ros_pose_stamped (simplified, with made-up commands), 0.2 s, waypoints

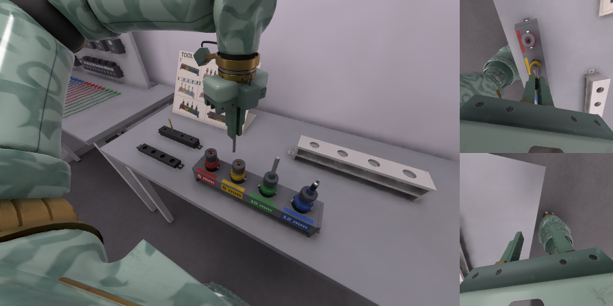R 314 -403 1053, 0 0 -100, -92 -40 0, 55. L 413 161 1098, 1 1 -100, 90 -43 0, 7. Base. Head 28 46. Camera 163 38 1311, 61 33 -72, 48 -88 0
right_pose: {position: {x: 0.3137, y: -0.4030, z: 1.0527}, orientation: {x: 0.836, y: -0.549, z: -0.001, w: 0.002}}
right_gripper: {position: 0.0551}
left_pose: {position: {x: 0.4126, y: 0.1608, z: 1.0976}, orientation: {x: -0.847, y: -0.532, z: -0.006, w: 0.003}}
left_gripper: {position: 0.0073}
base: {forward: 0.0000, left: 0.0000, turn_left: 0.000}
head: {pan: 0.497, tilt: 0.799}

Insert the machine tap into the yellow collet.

right_pose: {position: {x: 0.3139, y: -0.4022, z: 1.0531}, orientation: {x: 0.835, y: -0.550, z: -0.001, w: -0.002}}
left_pose: {position: {x: 0.4060, y: 0.1435, z: 1.0876}, orientation: {x: -0.851, y: -0.525, z: 0.001, w: -0.001}}
left_gripper: {position: 0.0000}
base: {forward: -0.0001, left: -0.0002, turn_left: -0.001}
head: {pan: 0.495, tilt: 0.799}
